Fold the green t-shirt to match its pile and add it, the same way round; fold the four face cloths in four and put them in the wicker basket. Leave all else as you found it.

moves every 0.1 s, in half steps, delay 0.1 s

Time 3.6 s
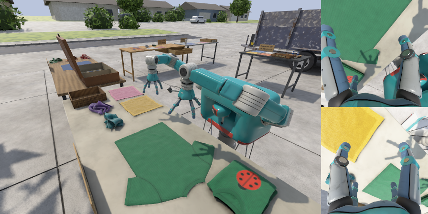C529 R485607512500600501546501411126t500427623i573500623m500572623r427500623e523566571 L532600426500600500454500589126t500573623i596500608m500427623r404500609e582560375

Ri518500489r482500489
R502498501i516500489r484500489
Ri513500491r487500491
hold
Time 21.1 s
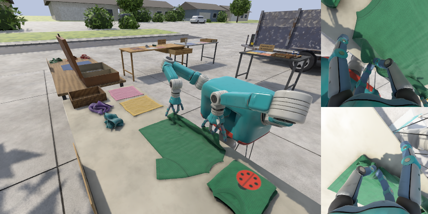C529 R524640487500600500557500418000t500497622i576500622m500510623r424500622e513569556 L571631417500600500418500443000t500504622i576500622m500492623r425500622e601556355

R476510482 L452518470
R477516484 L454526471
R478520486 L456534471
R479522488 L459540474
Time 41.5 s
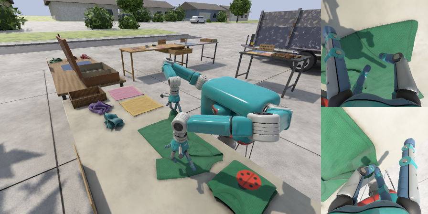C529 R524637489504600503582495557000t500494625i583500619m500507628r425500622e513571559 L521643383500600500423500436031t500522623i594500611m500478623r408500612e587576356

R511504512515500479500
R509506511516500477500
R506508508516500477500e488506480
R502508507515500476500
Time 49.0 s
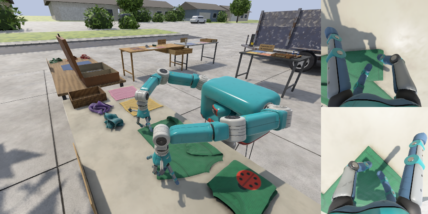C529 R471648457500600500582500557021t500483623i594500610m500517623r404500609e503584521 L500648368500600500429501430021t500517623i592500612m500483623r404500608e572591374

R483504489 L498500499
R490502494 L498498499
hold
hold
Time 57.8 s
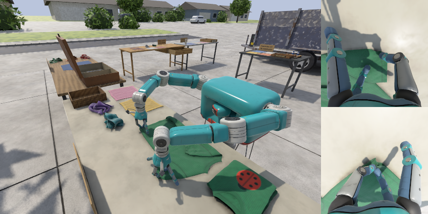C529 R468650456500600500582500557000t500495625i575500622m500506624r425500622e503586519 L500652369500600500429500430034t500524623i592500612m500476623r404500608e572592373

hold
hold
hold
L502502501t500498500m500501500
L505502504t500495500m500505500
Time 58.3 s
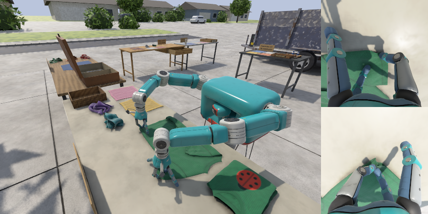C529 R468650456500600500582500557000t500495625i575500622m500506624r425500622e503586519 L500654370500600500429500430033t500523623i592500612m500477623r404500608e572593373

hold
L505502504t500496500m500504500
L506502505t500496500m500504500
L506502505t500496500m500504500
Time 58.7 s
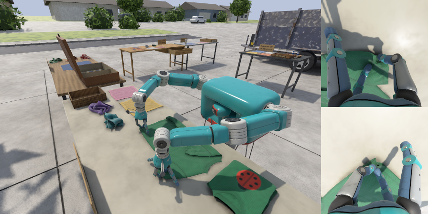C529 R468650456500600500582500557000t500495625i575500622m500506624r425500622e503586519 L501654370500600500429500430022t500518623i592500612m500482622r404500608e573593372

L506502505t500496501m500503501
Lt500496501m500503501
L505502504t500496501m500503501
L506502505t500495500m500504500
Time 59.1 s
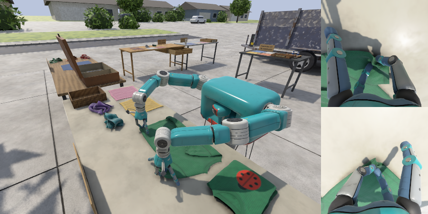C529 R468650456500600500582500557000t500495625i575500622m500506624r425500622e503586519 L502654371500600500429500430013t500512623i592500612m500486623r404500608e574592370

L506502505t500495500m500505500
L506502505t500495500m500505500
Lt500495500m500504500
Lt500495500m500505500
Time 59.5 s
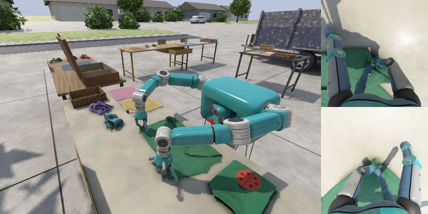C529 R468650456500600500582500557000t500495625i575500622m500506624r425500622e503586519 L502654372500600500429500430002t500507623i592500612m500491623r404500608e574591369

Lt500494500m500505500
Lt500495497m500506497
Lt500489494i502500498m500515492r502500502
Lt500483489i499500501m500523486r505500504
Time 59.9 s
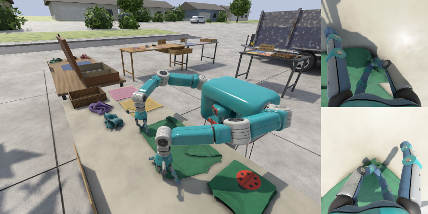C529 R468650456500600500582500557000t500495625i575500622m500506624r425500622e503586519 L502653372500600500429500430001t500505625i592500612m500491624r404500608e574591369

Lt500482489i496500503m500524485r506500505
Li496500503r506500504
L504502501i496500503r505500504
R502492501 L506494502i495500503r506500504
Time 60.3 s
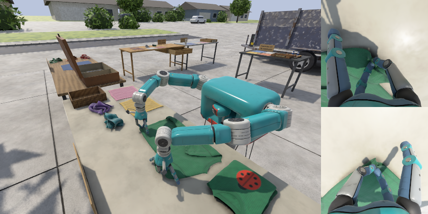C529 R468650456500600500582500557000t500495625i575500622m500506624r425500622e503586519 L502653372500600500429500430000t500505625i588500615m500492624r410500614e574591369

R505488504 L507482504r506500504
R507484504 L510468506i497500502r506500504
R509482505 L511458509i496500502r506500503
R508484506 L510462506i495500503r505500503
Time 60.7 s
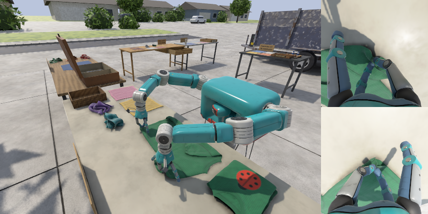C529 R469648457500600500582500557000t500495625i575500622m500506624r425500622e503585520 L504649373500600500429500430000t500505625i584500618m500492624r416500618e576588368

R505488504 L509470505i497500502r504500502
R504492501 L505482504i497500502r504500502
Li498500501
Li500500499r503500501
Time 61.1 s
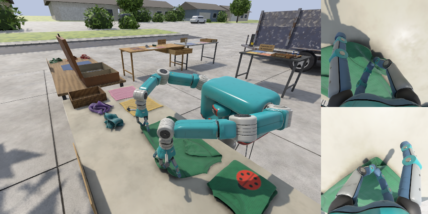C529 R470646457500600500582500557000t500495625i575500622m500506624r425500622e503584521 L505644374500600500429500430000t500505625i580500620m500492624r422500621e577584366

Li501500499
Li499500500r502500501
L503496500i496500502
R502496501499500502500 L504492501499500502500
R502494501496500505500 L506488502497500503500
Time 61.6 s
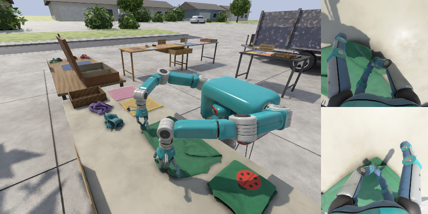C529 R470646457500600500582500557000t500495625i575500622m500506624r425500622e503584521 L505644374500600500429500430000t500505625i578500621m500492624r424500622e577584366

R503492503495500506500 L509482508496502505500
R505490504494500510500 L515476510496502505500
R507488504491500514500 L522470514495502506500
R508488506489500517500 L527466518494504508500
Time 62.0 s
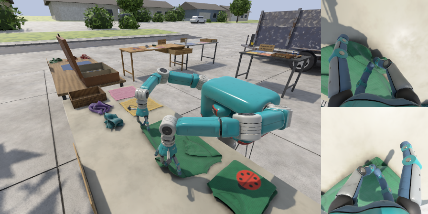C529 R470646458495600497582506557000t500496624i575500622m500505624r425500622e503583525 L507641375497600498428497430000t500505625i576500622m500492624r425500622e580581364

R509488508487500518500t500533468m500459450 L532464521493506512500
R509490508486500520500 L536468525491506514500
R512492507484500523500t500529473m500461457 L542474528488506514500
R515494510482500524500i501500500r499500499 L545478530487506515500e534456487
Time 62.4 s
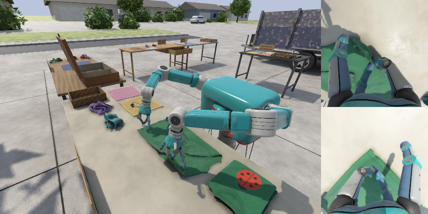C529 R471644459482597487580522556000t500498623i575500622m500504623r425500622e504580533 L513635379489599492427486433000t500505625i576500622m500492624r425500622e587572358

R515496513482500524500t500530472 L548482533487506515500
R517496514484500523500t500527475i498500501m500463461r502500501 L551486535489504517500
R520498514484500523500t500522481i494500503m500468470r506500502 L554494535486504517500
R521500512485500521500t500517486m500474478 L556500536486506517500
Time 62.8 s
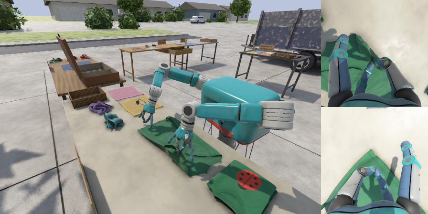C529 R474643461464590475574544552000t500498623i576500622m500504623r425500622e505579544 L523631386476596483427471438000t500506625i576500622m500492624r425500622e595563355

R521502515486500520500t500512490i494500502m500481485r506500502e508502531 L557508540486506517500
R521506515487500518500t500506495i495500502m500491493r506500502e508502525 L559518539484504516500
R524508515487500518500t500501498i499500500m500499498r501500501e505514525 L556524539484504516500
R524510518489500517500t500501498i507500497m500499499r492500497e505516522 L551526535487504515500
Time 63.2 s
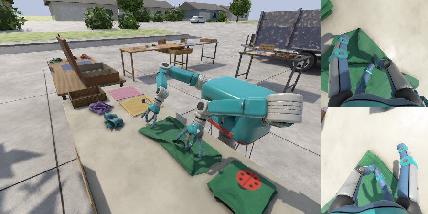C529 R478644463451580466566560546000t500495623i569500625m500503622r431500624e507579551 L535633394463589474429455446000t500506625i576500622m500492624r425500622e598558356

R524510518493500512500i512500495r487500495e503516521 L544530532488504514500
R523510516496500507500i513500494r487500494e503514515 L536534525490502512500
R521512515496500505500i510500495r490500495e503514513 L530536520491502511500
R520512514497500503500i506500496r493500496e502510510 L524534515492502509500
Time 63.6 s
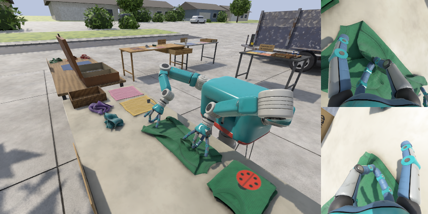C529 R483646467444573461560568542000t500494622i579500621m500505622r422500621e508583556 L544640400453582467434443452000t500506625i576500622m500492624r425500622e593558361

R517508511497500503500i504500497 L517526511494500508500
R514506509i503500498r497500498 L514522509496500505500
R509504505499500502500t500498501i512500491m500502502r488500491 L508514506497500503500
R505500504 L504508501
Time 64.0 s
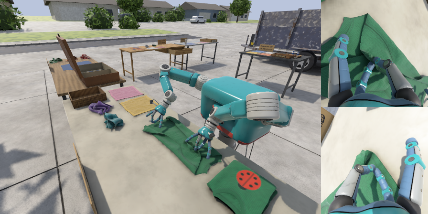C529 R486649469443571459558570541000t500494622i585500617m500505622r415500617e509585558 L548647403448577464437437455000t500506625i576500622m500492624r425500622e587562365

R503500503i509500493m500502501
Rt500501500m500499500
L502498501
Rt500498500m500500499
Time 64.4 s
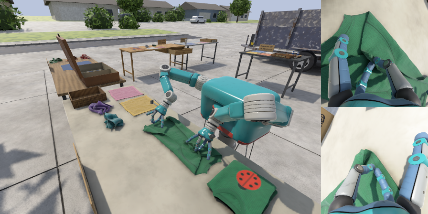C529 R487649469442571459558571540000t500493623i596500609m500506624r404500609e509585558 L549648403448577463437436456000t500506625i576500622m500492624r425500622e586563366

Rt500503497i500500501m500492494 L502496501499500502500t500482489m500522486r499500499
R500494500t500496499m500501498 Lt500490493i506500497m500513491r493500497
R500492500501500498500t500483501m500518501 Lt500505497i512500493m500498497r484500491
R500490497503500497500t500475501i499500500m500528502 Lt500513498i519500488m500489499r484500490
R498486496504500495500t500480501i502500498m500525502 Lt500514499m500486500r487500491
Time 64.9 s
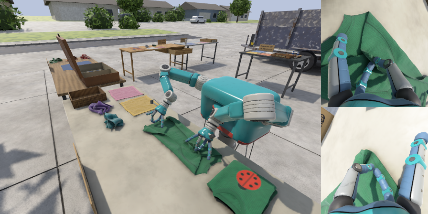C529 R487649469443571459559570541006t500488622i595500610m500507621r404500609e509585558 L549648403447576463438435456001t500507624i580500620m500493623r418500619e586563366

R495482496506500492500 Lt500511500i510500492r493500494
R495480496508500491500i502500498 L502498501501500498500t500504500m500494501r494500495
R495480493507500488500i503500497m500502500 L503498503504500495500r495500495e504494501
R492478491507500488500 L505498504506500490500i503500497r497500497
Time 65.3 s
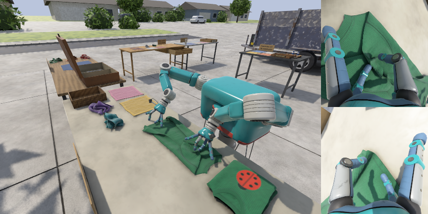C529 R486646469447576463562565544050t500468623i594500610m500531623r404500609e509582557 L549648403447577463437436456027t500520623i594500611m500480623r407500612e586563366

R491478492509500486500i502500498 L510498506511500483500i502500498r497500497
R491480492510500488500 L514500509515500479500m500501500
R491484489510500488500 L517502511518500476500r497500497
R491488489509500486500i502500498e497486476 L517502511519500474500r497500497
